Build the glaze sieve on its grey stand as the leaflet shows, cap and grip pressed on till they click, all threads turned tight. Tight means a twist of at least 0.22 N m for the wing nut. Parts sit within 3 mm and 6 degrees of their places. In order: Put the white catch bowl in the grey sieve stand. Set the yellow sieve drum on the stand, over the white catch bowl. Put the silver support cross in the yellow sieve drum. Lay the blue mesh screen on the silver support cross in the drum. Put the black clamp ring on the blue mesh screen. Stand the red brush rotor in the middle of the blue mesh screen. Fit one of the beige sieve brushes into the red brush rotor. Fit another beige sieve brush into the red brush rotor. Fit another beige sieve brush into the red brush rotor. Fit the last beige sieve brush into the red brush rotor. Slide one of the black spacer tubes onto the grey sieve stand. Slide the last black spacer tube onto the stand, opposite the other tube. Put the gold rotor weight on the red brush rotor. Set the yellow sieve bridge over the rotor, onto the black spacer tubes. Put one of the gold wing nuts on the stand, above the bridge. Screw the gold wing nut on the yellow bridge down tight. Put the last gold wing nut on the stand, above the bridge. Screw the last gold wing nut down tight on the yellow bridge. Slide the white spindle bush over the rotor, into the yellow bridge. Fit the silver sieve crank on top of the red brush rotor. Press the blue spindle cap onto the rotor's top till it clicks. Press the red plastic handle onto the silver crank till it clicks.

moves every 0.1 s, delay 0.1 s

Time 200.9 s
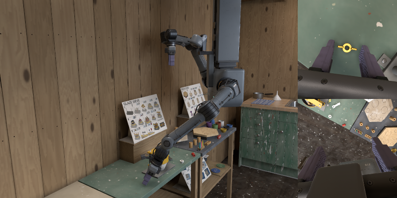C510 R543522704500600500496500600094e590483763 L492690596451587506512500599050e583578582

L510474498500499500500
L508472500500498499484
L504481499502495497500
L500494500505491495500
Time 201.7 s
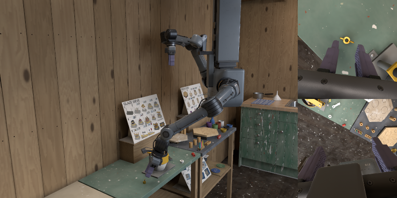C510 R543522704500600500496500600094e590482763 L495679595460591504489491599034e584573580

L498502500505484493500
L498503500505484493500
L498502500505484493500
L498501500504484493500
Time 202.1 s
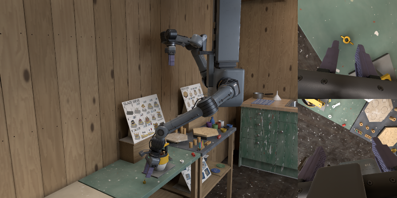C510 R543522704500600500496500600094e590482763 L494680595469595503464485592034e578574584

L498502500504484493500
L498502501504484493500
L498502500503483493500
L498502500503483493500
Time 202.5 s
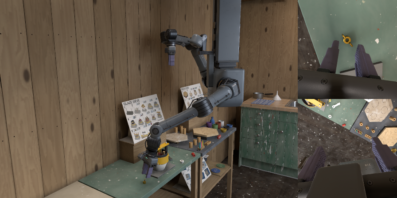C510 R543522704500600500496500600094e590482763 L493680595479598502440485579034e573576590

L498502500502484493500
L498501500502484493500
L497501501501483494500
L498501500501483494500
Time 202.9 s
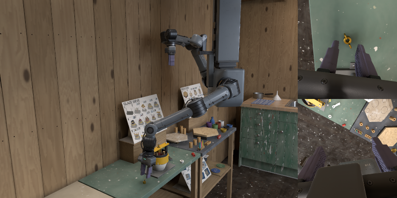C510 R543522704500600500496500600094e590482763 L492681595488599502421490560034e566579599

L498502500501483493500
L499503500500484493500
L500504501500488495500e482511541
L500501500500492497500
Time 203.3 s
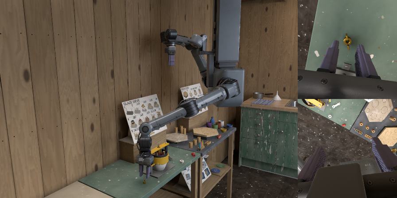C510 R543522704500600500496500600094e590482763 L492682596498600501408498539034e558583616

L498497499499496499500
L498498500
hold
hold
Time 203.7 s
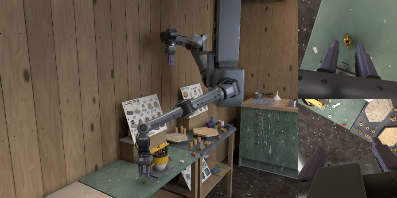C510 R543522704500600500496500600094e590482763 L491681595499600500406499534034e557584620

L499510500500501500500
L499520499500503499500
L500525501
L500522499500501500500
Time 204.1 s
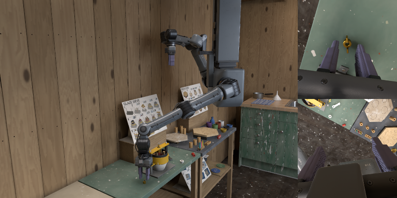C510 R543522704500600500496500600094e590482763 L491687596500600500407500536034e557589624

L500513500
hold
hold
L500501499500500500466
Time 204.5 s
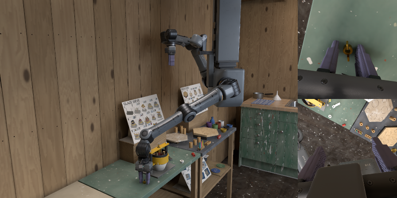C510 R543522704500600500496500600094e590482763 L491692596500600500407500537034e558592625

hold
L500500500
hold
hold
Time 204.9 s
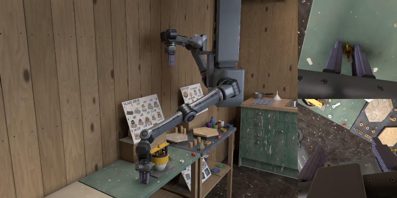C510 R543522704500600500496500600094e590482763 L491692595500600500407500537017e558592625

hold
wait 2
L500490500500499500500e497485490
L501478502500498500500e496467475
L503464508500495500500
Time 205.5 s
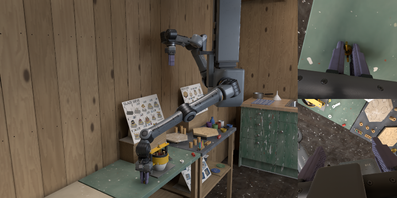C510 R543522704500600500496500600094e590482763 L491689596500600500407500536016e557585619

L506454516500492499500
L506447519500491500500
L507448521501489500500
L509449520501488499500
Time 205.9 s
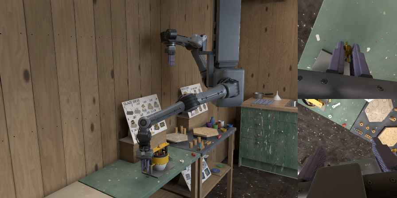C510 R543522704500600500496500600094e590482763 L494669602499600499403499524016e562566601

L509450521500488499500e508470484
L508456520500488499500e506468491
L508464519501488499500e505474495
L509474521501487499500e504480497
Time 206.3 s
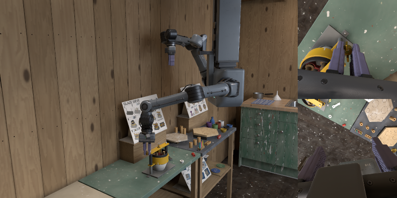C510 R543522704500600500496500600094e590483763 L497648611499600500400499506016e566553595

L510484523500487499500e502487499
L508495520500489499500e500493501
L505503515501491500500e499501501
L503504508501495500500
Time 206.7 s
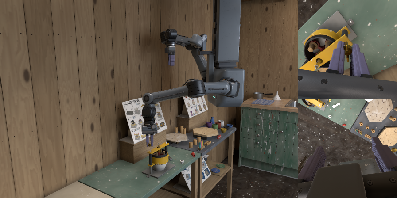C510 R543522704500600500496500600094e590483763 L501642620500600500401500488016e566550595

hold
L500500500
hold
L500500500
L500505500500501500500
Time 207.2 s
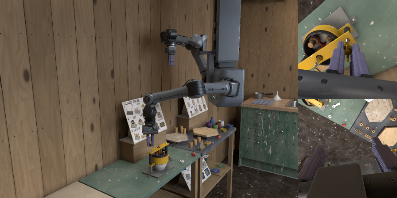C510 R543522704500600500496500600094e590482763 L502643621500600501401500486016e566551595

L500510500500502500500
L500513500499502500500
L500513500
L500511501
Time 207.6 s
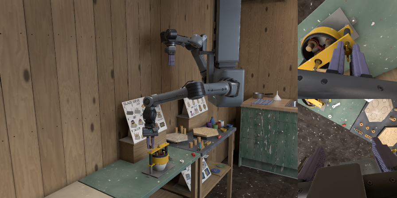C510 R543522704500600500496500600094e590482763 L502648621500600500401500488016e566553596

L500508500
hold
hold
L500500500
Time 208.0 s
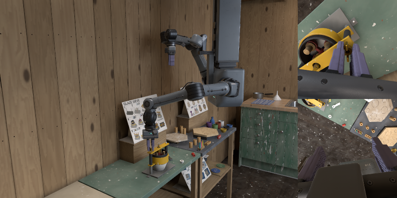C510 R543522704500600500496500600094e590482763 L502650621500600500401500488016e565554596

hold
hold
L500502500
L500503500
L500503500
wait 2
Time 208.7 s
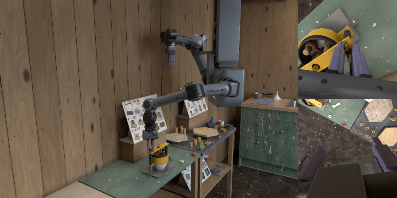C510 R543522704500600500496500600094e590482763 L502651621500600500401500488016e565555596

L500501500500523500500
L500501500500546500500
L500501500500554500500e498488504
L500501500500554500500
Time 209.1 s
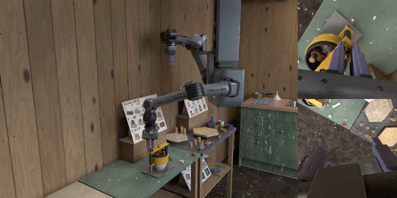C510 R543522704500600500496500600094e590483763 L502651621500600500405500532016e565552597

L500500500500554500500
L500500500500554500500e499495502
L500500500500554500500e501501498
L501500500500554500500
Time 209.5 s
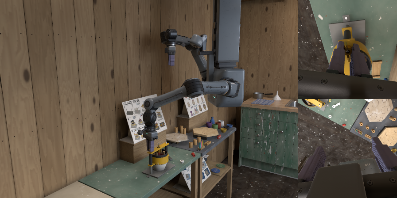C510 R543522704500600500496500600094e590482763 L501651621500600500460500591016e564550598

L501500500500554500500e500501500
L501500499500550500524
L501500499500531500500
L501500499500511500500
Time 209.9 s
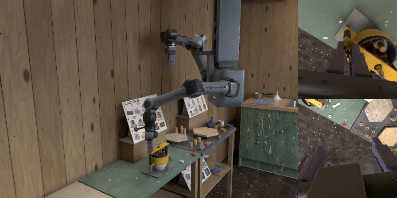C510 R543522704500600500496500600094e590483763 L501651621500600500533500594016e564549598

hold
hold
L499500500
hold
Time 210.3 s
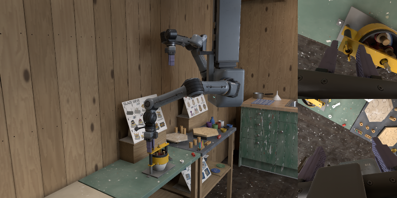C510 R543522704500600500496500600094e590483763 L502651621500600500537500593040e564549598

hold
hold
L506494494500492500500
L512490489500485500500
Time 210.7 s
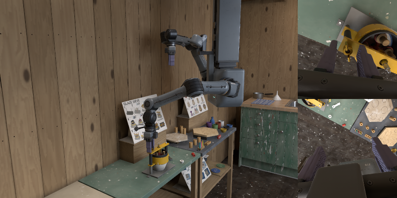C510 R543522704500600500496500600094e590483763 L502651620500600500533500595040e565549597

L514492485500482500500
L512497486500482500500
L505500485500482500500
L496501485500482500500
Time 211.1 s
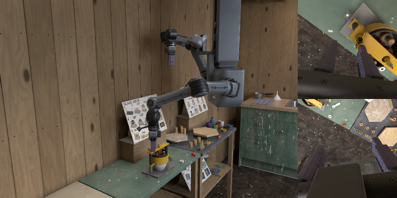C510 R543522704500600500496500600094e590483763 L507649614500600501506499600040e570549591

L484501488499482500500
L476500495499483500500
L477500502500483500500
L485500509500482500500
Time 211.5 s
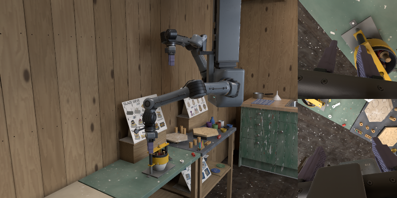C510 R543522704500600500496500600094e590483763 L499649612500600500479500598040e566551596

L496500515500482501500
L505500519500482501500
L517500521500482500500
L526500520500483500500
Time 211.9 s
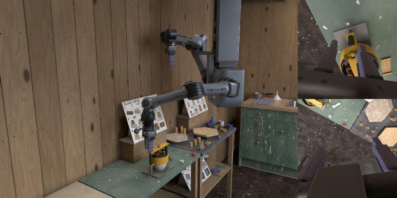C510 R543522704500600500496500600094e590483763 L501649618499600500453500588040e566553595

L529501513501483500500
L523501502501482500500
L514500493500482500500
L507501486500483499500
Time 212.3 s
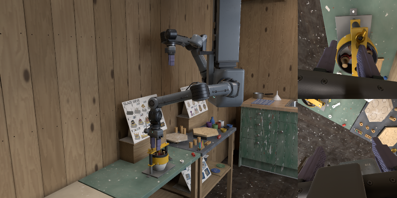C510 R543522704500600500496500600094e590483763 L510649621499600500431499572040e572554588

L498501479500483499500e503499497
L489500478500482499500
L484500482499481500500
L483500491499481500500
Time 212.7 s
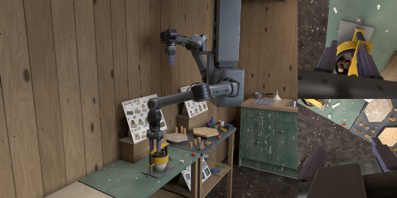C510 R543522704500600500496500600094e590482763 L507649612500600500414500551040e572555589

L487501509500483500500e488498513
L490500518500483501500e490495511
L496499527500482501500e492497509
L504500533500482500500
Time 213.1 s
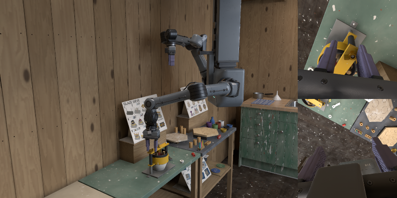C510 R543522704500600500496500600094e590482763 L504649618500600500403500525040e568554593

L510500531500483500500e498499502
L514501519500483500500e502496498
L514500506501483500500e507497492
L515500496501483500500
